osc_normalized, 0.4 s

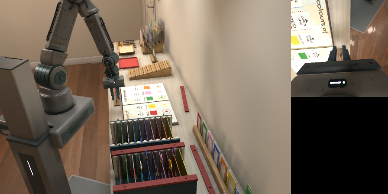R 307 -179 84, 0 0 -100, -46 89 0, 18. Base. Camera -811 -805 847, 79 32 -52, 34 -94 -5

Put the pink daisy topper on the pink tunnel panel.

[0.288, 0.149, -0.059, 0.000, -0.002, 0.012, 0.67, 0.000, 0.000, 0.000]
